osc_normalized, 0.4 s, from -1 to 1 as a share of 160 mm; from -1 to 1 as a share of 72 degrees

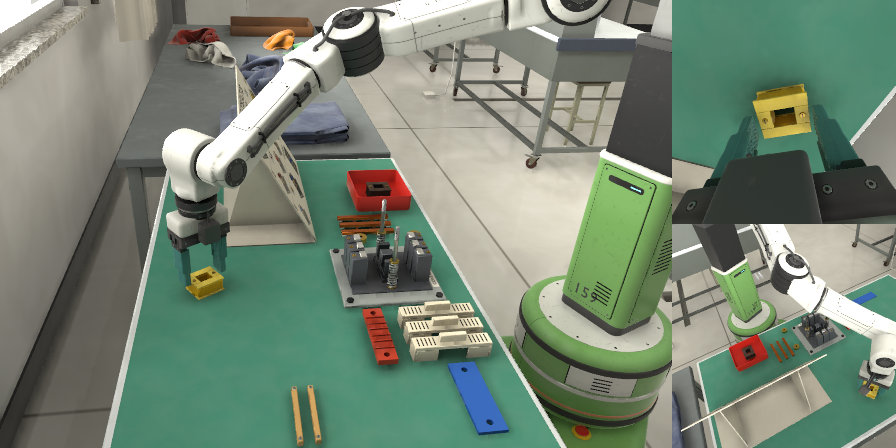R 942 -168 40, 0 0 -100, 98 21 0, 61. Base. Camera 1195 697 639, -46 -74 -49, -86 50 4

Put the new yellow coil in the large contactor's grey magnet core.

[-0.003, -0.002, -0.048, 0.000, 0.000, 0.000, -0.29, 0.000, 0.000, 0.000]
